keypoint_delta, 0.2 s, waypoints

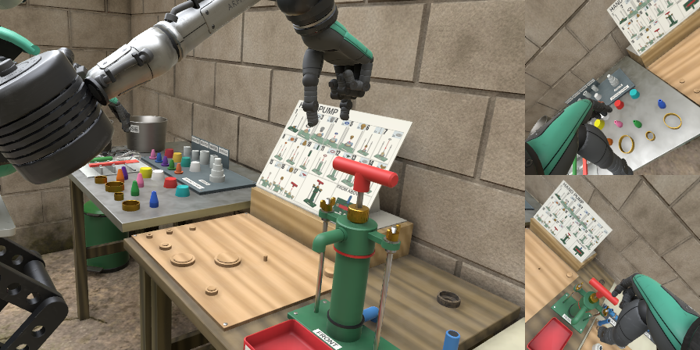R 105 89 659, 6 100 1, 72 -5 69, 40, tips 15 9 124, 15 84 126, 7 44 74, -10 40 66, -21 39 59. L -440 259 1294, 0 100 0, -81 0 -59, 96, tips 15 12 123, 21 -106 124, 4 -106 125, -12 -107 122, -28 -104 102. Camera 501, 2 27 96, 100 -6 0

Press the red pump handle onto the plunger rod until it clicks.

done
